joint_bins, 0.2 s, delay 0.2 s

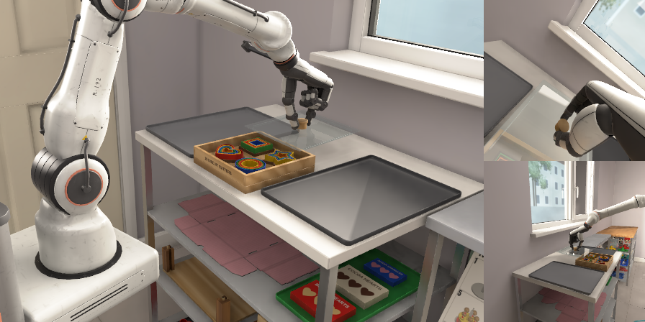R joints 11 12 98 -14 35 -1, 711 -111 951, 4 -1 -100, 97 -26 5, 11, tips 21 44 176, 22 89 177, 10 64 90, -14 60 80, -31 59 72. Torso joints 384. Base. Camera -435 -804 1391, 72 57 -39, 63 -78 3

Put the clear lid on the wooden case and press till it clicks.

128 107 151 131 127 125 0 128 128 128 128 128 128 128 128 128 128 128 128 128 128 128 128 128 128 128
